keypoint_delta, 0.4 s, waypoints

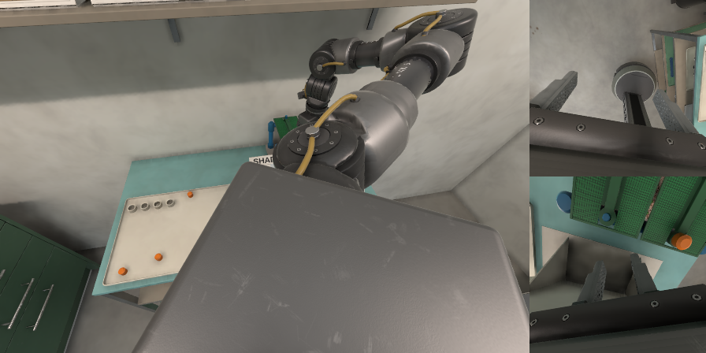R 163 524 612, -2 100 4, 77 -1 64, 36. L -564 367 -223, 0 100 0, 34 0 94, 110. Base. Head -70 51. Camera 758, 0 78 63, 100 0 0

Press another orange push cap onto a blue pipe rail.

R355523503486498513486499513 L499500502500500500500500500 E500500
